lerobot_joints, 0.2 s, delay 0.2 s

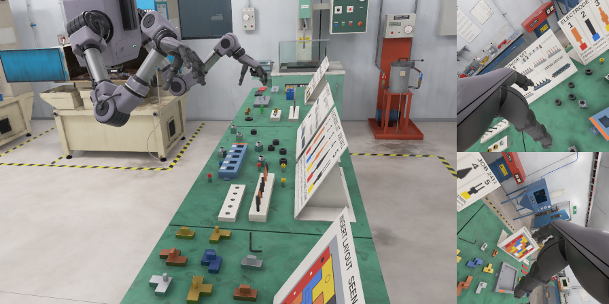R joints 25 32 122 -7 -104 -2, 483 -506 468, 2 -57 -82, 96 -23 19, 96, tips 15 -12 123, 26 105 124, 5 106 125, -16 106 122, -40 102 103. L joints 26 -3 107 -3 -96 -1, 567 256 308, 0 0 -100, -100 0 0, 96, tips 15 12 123, 26 -105 124, 5 -106 125, -11 -40 67, -27 -37 60. Torso joints 638. Base. Camera 817 -1473 666, -20 90 -38, 98 20 -6
{"right_j1.pos": 25.2, "right_j2.pos": 32.0, "right_j3.pos": 121.9, "right_j4.pos": -6.7, "right_j5.pos": -103.8, "right_j6.pos": -1.6, "right_grip.pos": 100, "right_thumb_x.pos": 15.0, "right_thumb_y.pos": -12.0, "right_thumb_z.pos": 123.1, "right_index_x.pos": 25.9, "right_index_y.pos": 105.4, "right_index_z.pos": 124.4, "right_middle_x.pos": 5.0, "right_middle_y.pos": 106.2, "right_middle_z.pos": 125.3, "right_ring_x.pos": -16.1, "right_ring_y.pos": 106.2, "right_ring_z.pos": 121.7, "right_little_x.pos": -39.7, "right_little_y.pos": 102.0, "right_little_z.pos": 103.2, "left_j1.pos": 25.8, "left_j2.pos": -2.9, "left_j3.pos": 107.4, "left_j4.pos": -2.8, "left_j5.pos": -96.1, "left_j6.pos": -0.9, "left_grip.pos": 100, "left_thumb_x.pos": 15.0, "left_thumb_y.pos": 12.2, "left_thumb_z.pos": 123.0, "left_index_x.pos": 25.9, "left_index_y.pos": -105.4, "left_index_z.pos": 124.4, "left_middle_x.pos": 5.0, "left_middle_y.pos": -106.2, "left_middle_z.pos": 125.3, "left_ring_x.pos": -11.3, "left_ring_y.pos": -39.7, "left_ring_z.pos": 66.6, "left_little_x.pos": -27.0, "left_little_y.pos": -37.3, "left_little_z.pos": 59.7, "t1.pos": 637.9, "forward.pos": 0.0, "left.pos": 0.0, "turn_left.pos": 0.0}

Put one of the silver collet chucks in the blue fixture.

{"right_j1.pos": 25.2, "right_j2.pos": 31.9, "right_j3.pos": 122.0, "right_j4.pos": -6.7, "right_j5.pos": -103.8, "right_j6.pos": -1.6, "right_grip.pos": 100, "right_thumb_x.pos": 15.0, "right_thumb_y.pos": -11.9, "right_thumb_z.pos": 123.1, "right_index_x.pos": 25.9, "right_index_y.pos": 105.4, "right_index_z.pos": 124.4, "right_middle_x.pos": 5.0, "right_middle_y.pos": 106.2, "right_middle_z.pos": 125.3, "right_ring_x.pos": -16.1, "right_ring_y.pos": 106.2, "right_ring_z.pos": 121.8, "right_little_x.pos": -39.7, "right_little_y.pos": 102.0, "right_little_z.pos": 103.2, "left_j1.pos": 19.7, "left_j2.pos": 7.5, "left_j3.pos": 116.6, "left_j4.pos": 7.6, "left_j5.pos": -99.0, "left_j6.pos": 2.7, "left_grip.pos": 78, "left_thumb_x.pos": 15.1, "left_thumb_y.pos": -3.4, "left_thumb_z.pos": 124.6, "left_index_x.pos": 24.4, "left_index_y.pos": -89.7, "left_index_z.pos": 125.6, "left_middle_x.pos": 5.0, "left_middle_y.pos": -90.2, "left_middle_z.pos": 125.3, "left_ring_x.pos": -11.1, "left_ring_y.pos": -39.7, "left_ring_z.pos": 66.5, "left_little_x.pos": -26.7, "left_little_y.pos": -37.2, "left_little_z.pos": 59.9, "t1.pos": 637.9, "forward.pos": 0.0, "left.pos": 0.0, "turn_left.pos": 0.0}
